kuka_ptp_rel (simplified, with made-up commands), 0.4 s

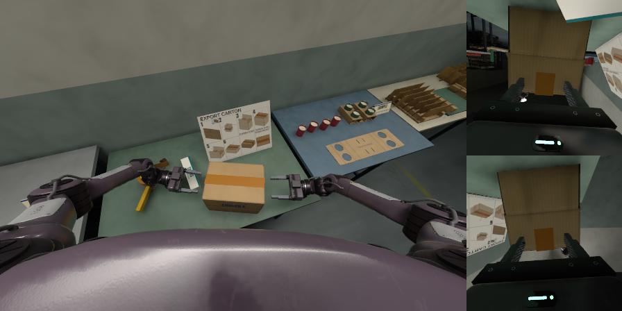R joints 30 50 -76 64 -33 63 9, 394 -180 153, 5 98 -19, -100 5 0, 80. L joints 39 43 -82 51 -50 69 -4, 411 179 154, -5 -98 -19, 100 -5 -1, 81. Torso joints 909. Base. Camera 125 2 847, 54 1 -84, 2 -100 0

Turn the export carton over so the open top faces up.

R: PTP_REL {A1 -0.17, A2 -5.01, A3 -1.71, A4 -5.70, A5 1.39, A6 0.59, A7 -0.92}
L: PTP_REL {A1 0.58, A2 -5.98, A3 -4.51, A4 -7.72, A5 3.08, A6 3.12, A7 0.18}
